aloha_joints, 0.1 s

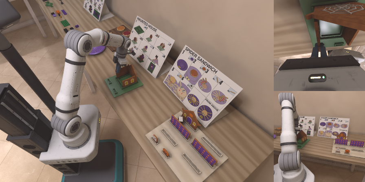R joints -56 32 96 11 70 27, 299 432 78, -31 -15 -94, 42 -91 0, 6. Torso joints 403. Base. Camera 433 -427 912, -1 62 -78, 100 -5 -5
[-0.986, 0.551, 1.678, 0.190, 1.219, 0.465, 0.06, 0.403, 0.000, 0.000, 0.000]

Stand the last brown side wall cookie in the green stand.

[-0.987, 0.562, 1.676, 0.188, 1.213, 0.457, 0.00, 0.403, 0.000, 0.000, 0.000]
